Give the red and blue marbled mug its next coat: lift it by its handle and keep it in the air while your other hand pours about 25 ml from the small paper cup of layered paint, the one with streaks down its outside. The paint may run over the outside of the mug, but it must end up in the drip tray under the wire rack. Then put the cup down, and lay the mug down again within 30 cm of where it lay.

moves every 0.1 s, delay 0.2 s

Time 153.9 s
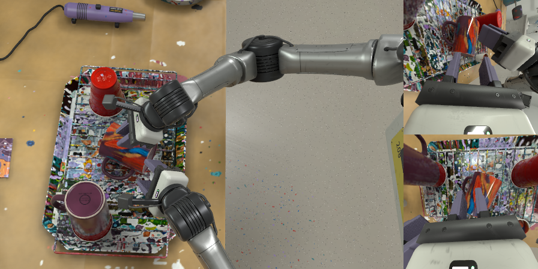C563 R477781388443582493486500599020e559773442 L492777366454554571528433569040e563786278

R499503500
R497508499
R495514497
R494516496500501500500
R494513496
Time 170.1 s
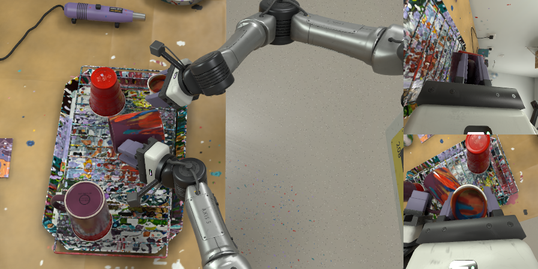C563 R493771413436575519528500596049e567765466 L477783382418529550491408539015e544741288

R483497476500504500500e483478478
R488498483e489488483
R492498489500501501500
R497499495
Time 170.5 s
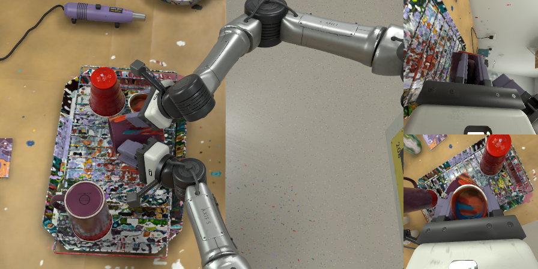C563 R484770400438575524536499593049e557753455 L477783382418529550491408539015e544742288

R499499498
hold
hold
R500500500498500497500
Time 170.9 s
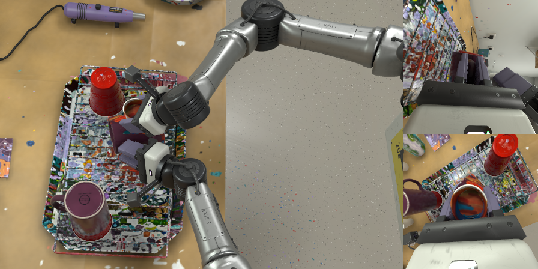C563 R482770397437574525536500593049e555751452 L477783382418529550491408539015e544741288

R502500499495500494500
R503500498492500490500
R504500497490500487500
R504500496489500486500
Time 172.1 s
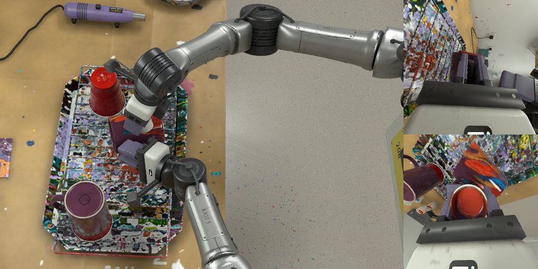C563 R486770394480598490541517590049e554752448 L477783382418529550491408539015e544742288

R501499499494500492500
R501498499495500494500
R500498499496500495500
R501498501497500496500
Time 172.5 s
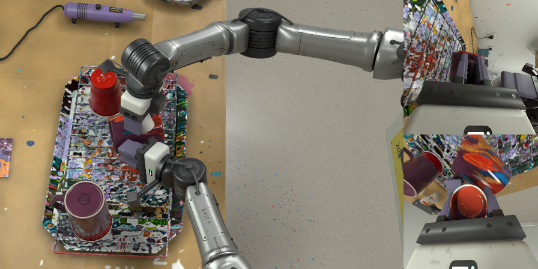C563 R486770393494598479544522587049e553752446 L477783382418529550491408539015e544742288

R502498501498500497500
R503499501498500497500
R503499501498500497500e500497503
R503498501497500497500e500494505
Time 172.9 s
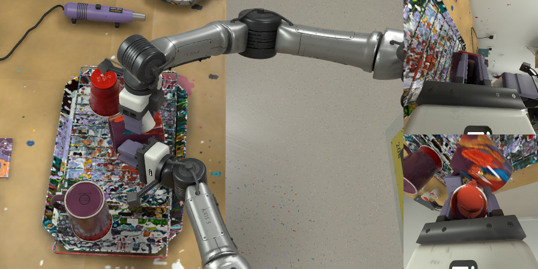C563 R487770393499597475545523586049e553752445 L477783382418529550491408539015e544741288

R502498501497500496500
R502499501497500496500
R503499500498500497500
R504498501498500497500e501498504
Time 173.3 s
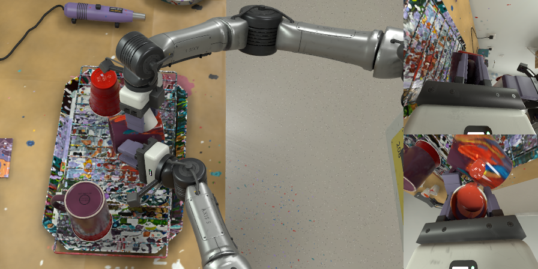C563 R488769394504596471546524585049e553751446 L477783382418529550491408539015e544741288

R503498501497500496500e500494505
R502498501497500496500
R502498501497500497500e500495504
R503498501497500497500
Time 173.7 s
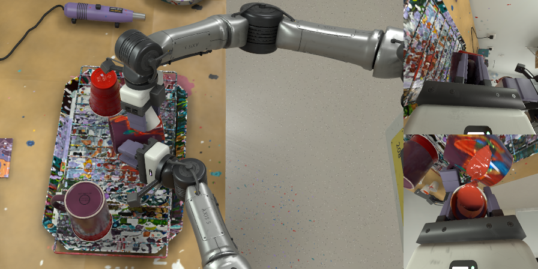C563 R490769394509594467547525584049e553750447 L477784382418529550491408539015e544742288

R503498502498500497500
R503499501498500496500
R502499500497500496500
R502499500
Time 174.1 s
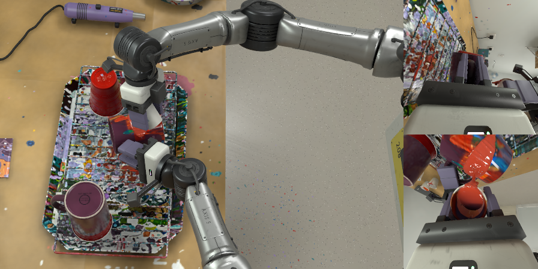C563 R491768394512592464548526583049e553749449 L477783382418529550491408539015e544741288

R503499501
R503499501 L500499500502500500500
R502500501
R502500501
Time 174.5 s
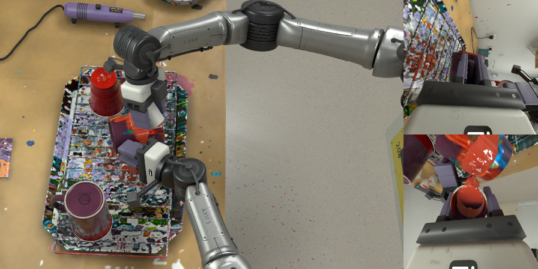C563 R492768394515591461549527583049e553750449 L477783382418529550491408539015e544741288

R503499501
R503499501
R502499502
R502500502
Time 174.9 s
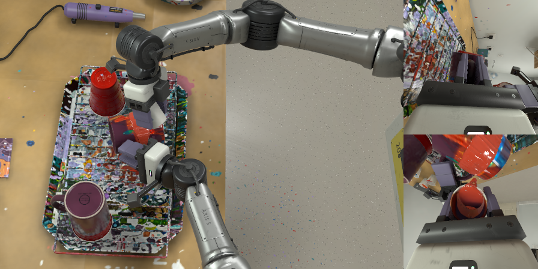C563 R494768395515591461549527583049e554750450 L477784382418529550491408538015e544742288

R502500501501500501500e501496505
R501501500503500503500e502493507
R500502500505500506500
R499504501508500511500
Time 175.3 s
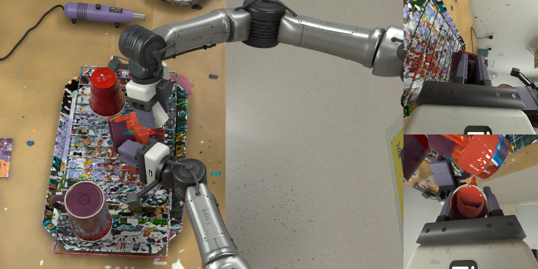C563 R495768395514592462549527583049e555750452 L477783382418529550491408538015e544742288

R499505501510500514500
R498504502512500516500
R497503502512500516500
R497502502512500516500
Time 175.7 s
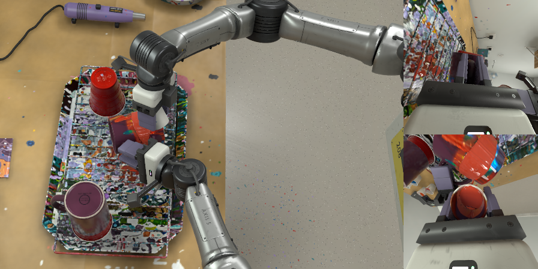C563 R494770395499597474545523586049e556748455 L478784382418529550491408538015e544742288

R497500502512500516500
R497499502512500516500
R496498503512500515500
R496499503512500515500
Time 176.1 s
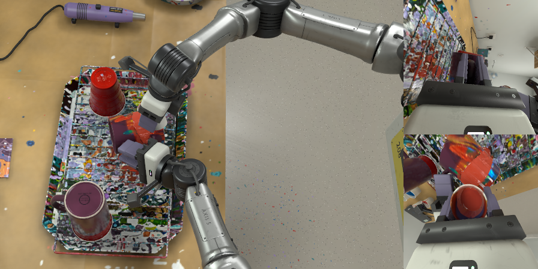C563 R493770396477597492540517590049e557747457 L477784382418529550491408538015e544742288

R495499503512500516500
R495499503512500516500
R495499504512500516500
R495499504513500516500
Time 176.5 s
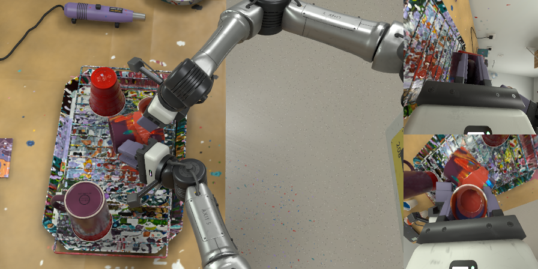C563 R492770398456589509537509592049e557745459 L477784382418529550491408538015e544742288

R495499504512500515500
R497499502507500509500
hold
hold
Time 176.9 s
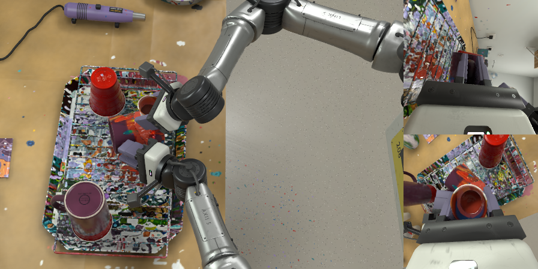C563 R490770399439575524536500593049e557744459 L477784382418529550491408538015e544742288

hold
hold
hold
R499500500500500501500
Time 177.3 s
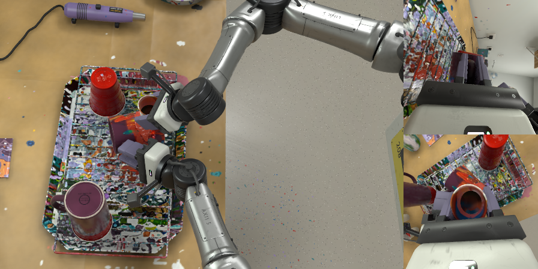C563 R490770399438575524536500593049e557744459 L477784382418529550491408538015e544742288

hold
hold
hold
hold
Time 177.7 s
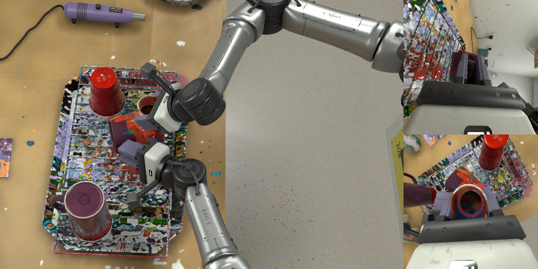C563 R490770399437574524537500593049e557744459 L477784382418529550491408538015e544742288

hold
R501500499498500497500
R502500498495500493500e500497501
R503500497492500489500
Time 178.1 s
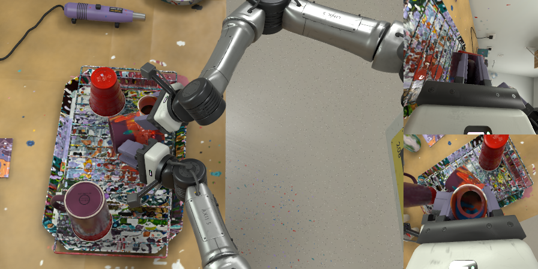C563 R490770399438574524536500593049e557744459 L477784382418529550491408538015e544742288

R504500497489500485500
R505500497488500484500
R504500497487500484500
R504500497487500484500
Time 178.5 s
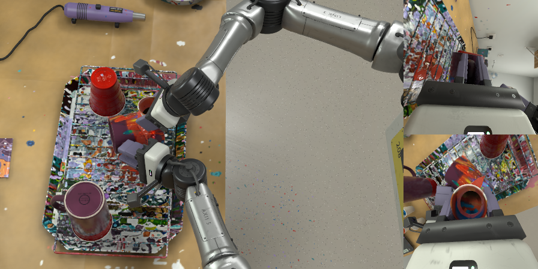C563 R491770398452586513537506593049e557744459 L477784382418529550491408538015e544742288

R504501497488500483500
R503501497488500484500
R503500497487500484500
R503499498487500484500
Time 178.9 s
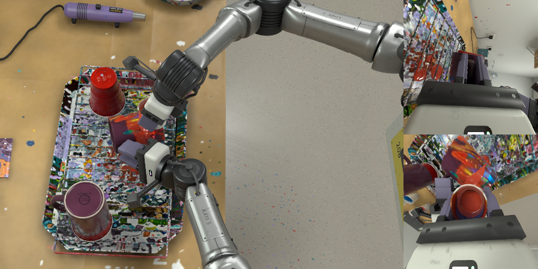C563 R493770397473596496540515591049e557745458 L477784382418529550491408538015e544742288

R502499498488500484500
R501497498488500484500
R501495498488500484500
R501495499490500487500
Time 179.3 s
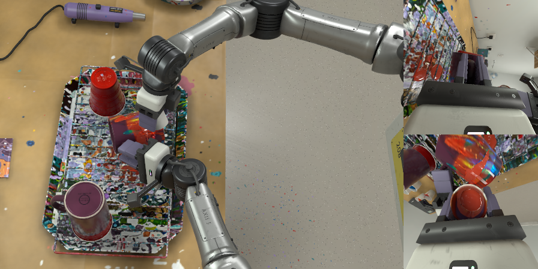C563 R494770396495597478544522587049e556747457 L477784382418529550491408538015e544742288

R501496500492500490500
R501496500494500491500
R500497500494500492500
R499498500496500495500
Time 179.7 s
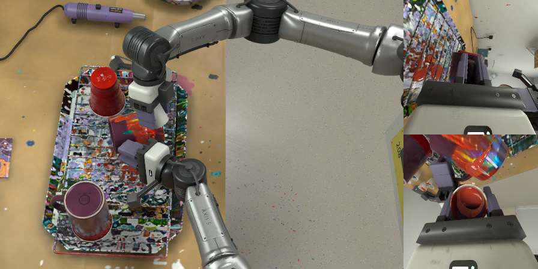C563 R495768395512593464548526583049e555748454 L477784382418529550491408538015e544742288

hold
R500499500
hold
hold
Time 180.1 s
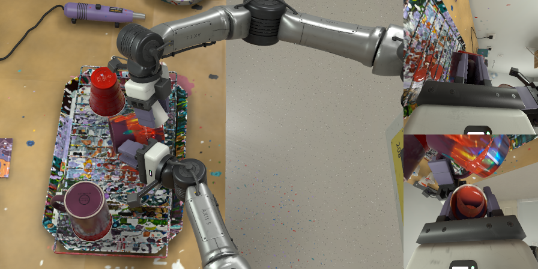C563 R495768395517590460550527582049e555748452 L477784382418529550491408538015e544742288

hold
hold
hold
hold
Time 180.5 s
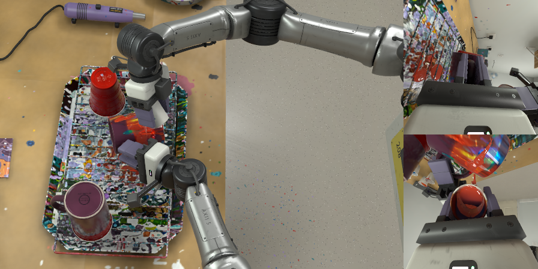C563 R495767395517590460550527582049e555748452 L477784382418529550491408538015e544742288

hold
R499501500502500503500
R499503500505500507500
R499504501508500510500
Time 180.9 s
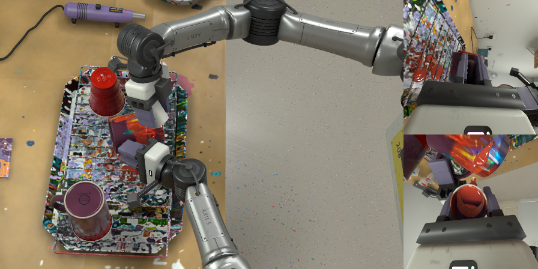C563 R495768395517590460550527582049e555748452 L477784382418529550491408538015e544742288

R499504501510500513500
R499504501511500514500
R498504501511500514500
R497503502511500514500
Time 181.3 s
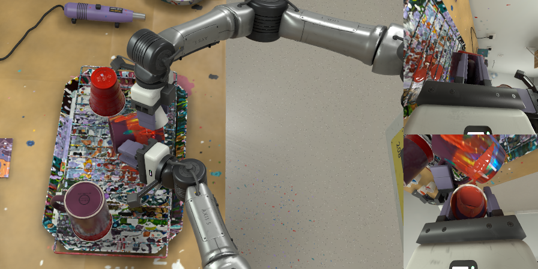C563 R494769395502596472546524586049e556748455 L477784382418529550491408538015e544742288

R497501502511500515500
R497499502511500515500
R497499502511500514500
R497499502511500514500
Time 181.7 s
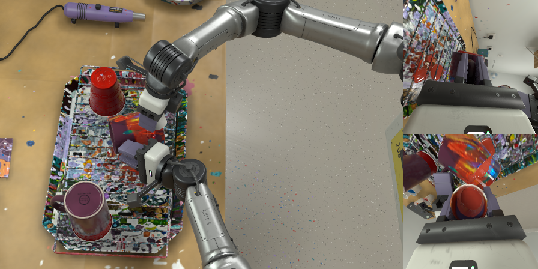C563 R493770396482598488542518589049e556746457 L477784382418529550491408538015e544742288

R497499502511500514500
R496499503511500514500
R496499503511500514500
R496499503511500514500
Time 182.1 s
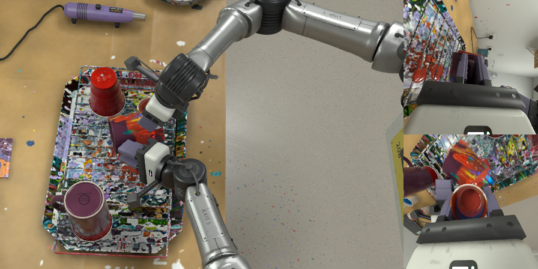C563 R492770397464593504539511592049e557744459 L477784382418529550491408538015e544742288

R495499503511500514500
R495499504511500515500
R495499503510500514500
R497499502506500508500
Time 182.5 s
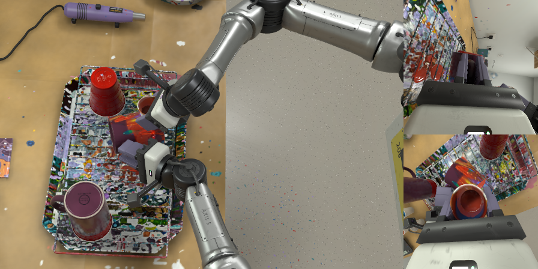C563 R490770398446582519537503593049e557743459 L477784382418529550491408538015e544742288

R499499501502500503500
hold
hold
hold
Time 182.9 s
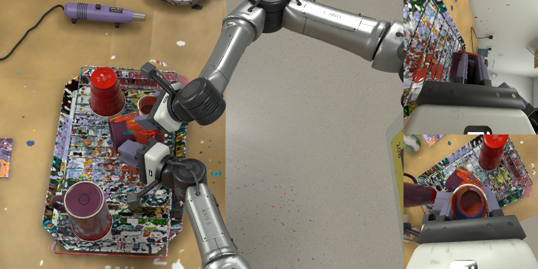C563 R490769399438574525537500593049e557743459 L477784382418529550491408538015e544742288

hold
hold
hold
hold
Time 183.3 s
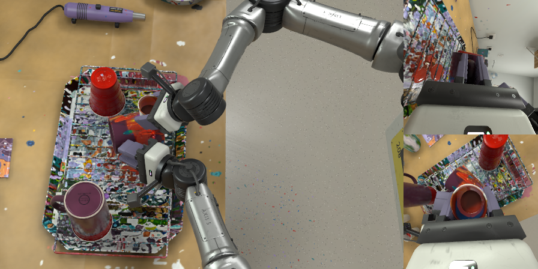C563 R490769399438574525537500593049e557743459 L477784382418529550491408538015e544742288

hold
hold
hold
hold
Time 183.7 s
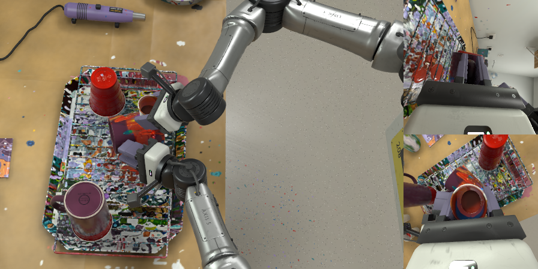C563 R490769399438574525537500593049e557743459 L477784382418529550491408538015e544742288

hold
hold
hold
hold
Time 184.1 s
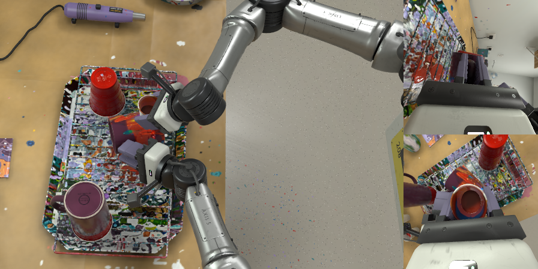C563 R490769399438574525537500593049e557743459 L477784382418529550491408538015e544742288

R504501510500497500500
R508503522500494500500
R513504535501492500500
R515505539500491500500
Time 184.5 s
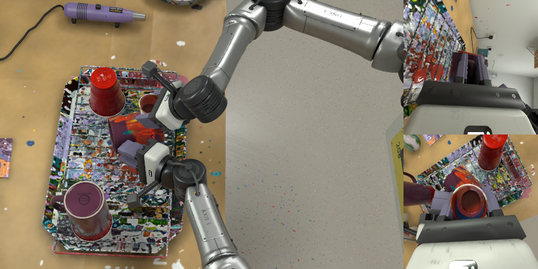C563 R491770402437574523534500594049e558743461 L477783381418529550491408538015e544742288

R516508539500491500500
R515514535500491500500
R511523527500492500500
R507533519500494500500e520509518
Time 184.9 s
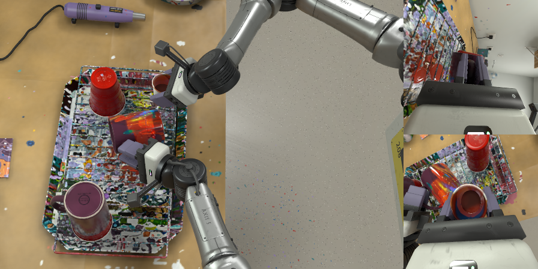C563 R498773417435574515522500598049e569744477 L477783382418529550491408538015e544742288

R504542510500496500500e513513509 L499502500502499500500
R503547504500497500500e508519502 L498506499504499501500
R502549501e505520499 L498511499506498501500
R501545501500498500500 L499513498506498502500
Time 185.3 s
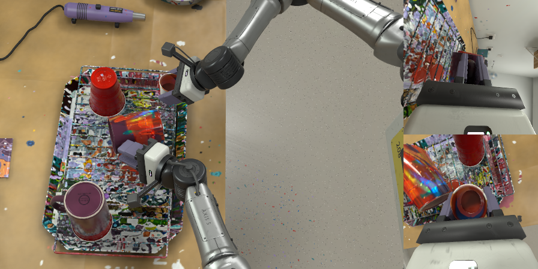C563 R501787424434574510514500599049e578748485 L477784382418528550491408537015e544742288

R501538501 L498513498507498502500
R501529502 L498514498507498502500e505522500
R500519500 L498513498507498501500
R499512500 L499511499506498501500
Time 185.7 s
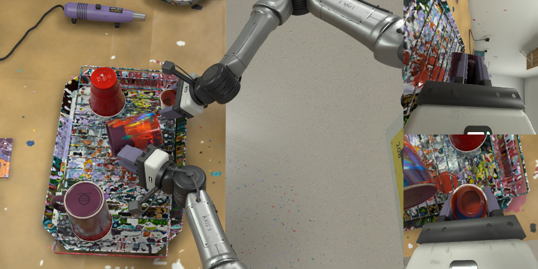C563 R502805424434574508512500599049e580756484 L476790381416522549492405529015e546752287

R499506500 L499507499
R500503500500500500531 L499504500503499501500
R500501500 L499502500
hold
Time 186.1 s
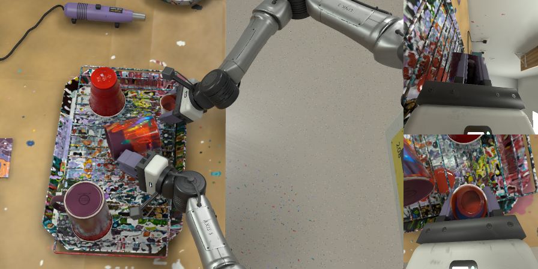C563 R502810424434574508512500599049e581759484 L476794381414518549493403523015e547758288

hold
hold
hold
hold
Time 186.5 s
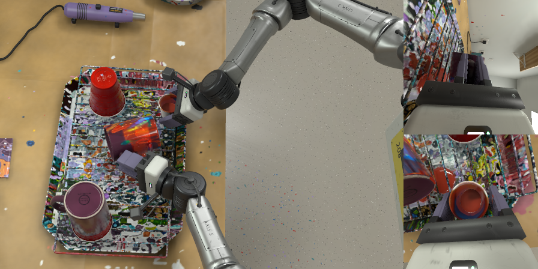C563 R502810424434574508512500599074e581759484 L476795381414517548493403522015e548760288

hold
hold
hold
hold
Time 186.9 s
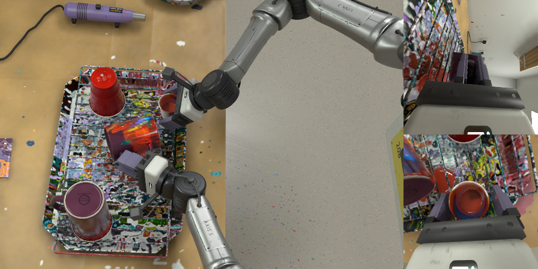C563 R502810424434574508512500599080e581759484 L476795381414517548493403522015e548760288

hold
hold
hold
hold
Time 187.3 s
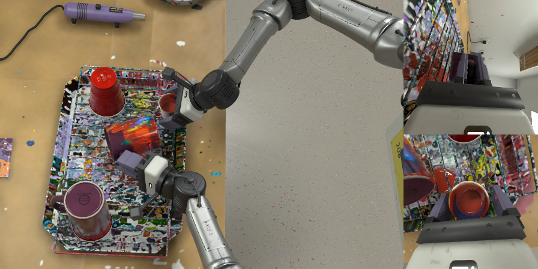C563 R502810424434574508512500599080e581759484 L476795381414517548493403522015e548760288

hold
hold
hold
hold
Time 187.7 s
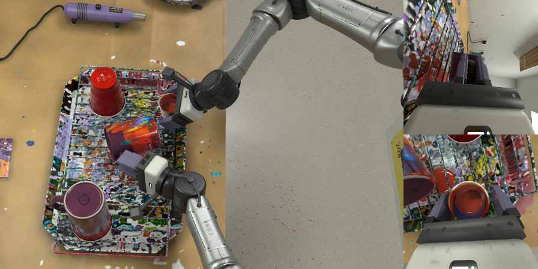C563 R502810424434574508512500599080e581759484 L476795381414517548493403522015e548760288

hold
hold
hold
hold
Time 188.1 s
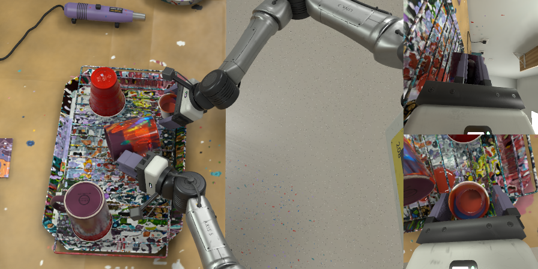C563 R502810424434574508512500599080e581759484 L476795381414517548493403522015e548760288

hold
hold
hold
R500499500
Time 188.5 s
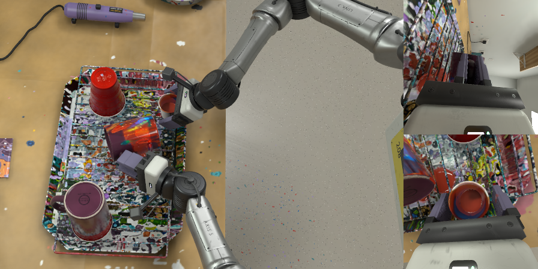C563 R502810424434574508512500599080e581759484 L476795381414517548493403522015e548760288

R502495500 L500501500
R506489500 L500504500
R509484500 L500506500
R512481499 L500507500
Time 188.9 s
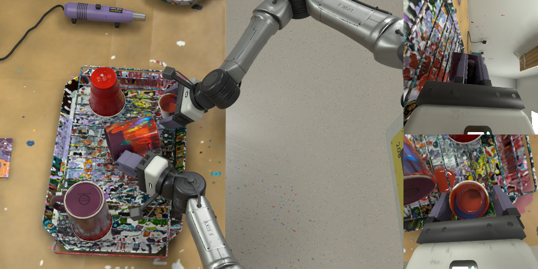C563 R502809424434574508512500599080e581759484 L476796380414517548493403522015e548760288

R513480499 L499507500
R513479499 L499506500
R511480499 L500503500
R509483500e502489505 L500502500
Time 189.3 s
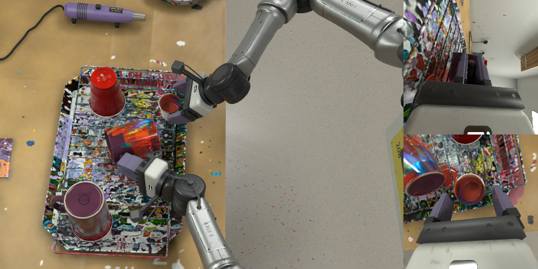C563 R508801424434574508512500599080e583756486 L476799380414517548493403522015e548762289

R507488499
R504492500 L499501500500500500519
R502497500
L500501500
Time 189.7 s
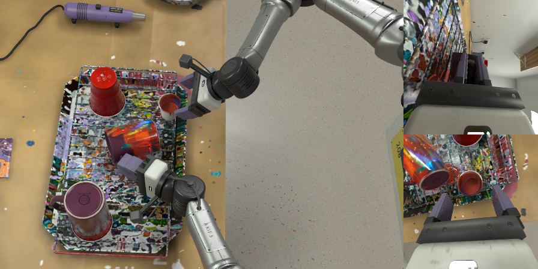C563 R511794423433574508512500599080e584752489 L476800380414517549493403522015e549763289

R500500500
hold
hold
hold
